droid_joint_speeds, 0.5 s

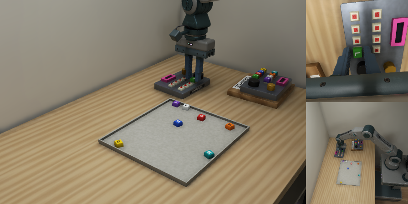R joints 14 47 0 82 0 53 -102, 636 -144 865, -3 1 -100, 100 -4 -3, 24. Torso joints 501. Base. Camera 81 780 1318, 54 -71 -45, -79 -62 2

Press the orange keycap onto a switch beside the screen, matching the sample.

[-0.13, -0.40, -0.02, 0.68, 0.02, -0.32, 0.25, 0.76, 0.000, 0.000, 0.000, 0.000]
